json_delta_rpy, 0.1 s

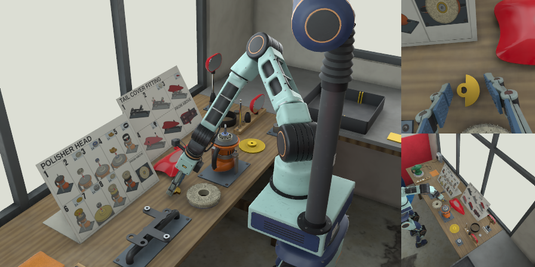R 518 -59 28, 43 7 -90, 17 -98 1, 58. Base. Camera -335 1075 1093, 47 -72 -51, -84 -54 -1

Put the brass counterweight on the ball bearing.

{"arm": {"position": {"x": 0.0, "y": 0.0, "z": -0.5}, "grip": 0.21}}
